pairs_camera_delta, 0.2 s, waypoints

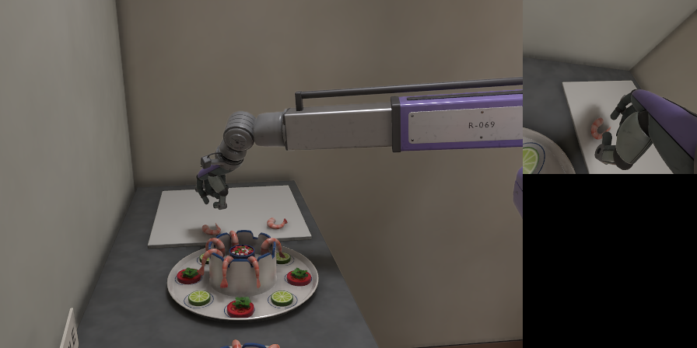R -117 80 1173, 5 95 30, -65 -20 73, 10, tips 18 27 104, 18 68 105, 6 37 87, -9 31 79, -18 32 70. Base. Camera 532, -1 -95 -31

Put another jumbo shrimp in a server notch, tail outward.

position x=+0 y=+25 z=+19 rotation rx=+0.2 ry=+14.0 rz=+7.2 thumb thumb_x=+0 thumb_y=+0 thumb_z=+0 index index_x=+0 index_y=+0 index_z=+0 middle middle_x=+0 middle_y=-1 middle_z=+0 ring ring_x=+0 ring_y=+0 ring_z=-1 little little_x=+0 little_y=+0 little_z=+1 | base forward=+0 left=+0 turn_left=+0.0
